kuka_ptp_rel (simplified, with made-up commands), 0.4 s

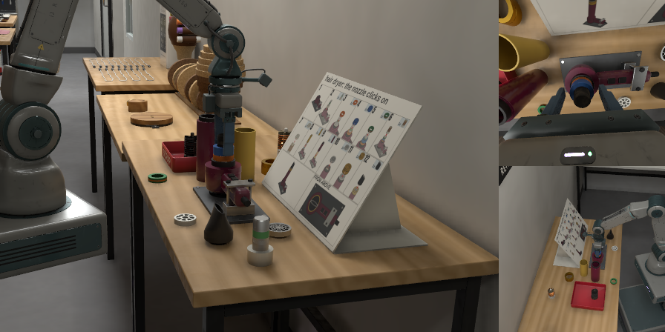R joints 0 13 -23 118 6 50 -5, 442 -141 117, 0 0 -100, -36 -93 0, 65. Torso joints 424. Base. Camera -388 -1275 471, 60 75 -27, 79 -62 3

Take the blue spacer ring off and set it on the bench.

PTP_REL {A1 0.02, A2 0.01, A3 0.05, A4 0.04, A5 0.02, A6 -0.05, A7 0.03}
GRIP(38.0)
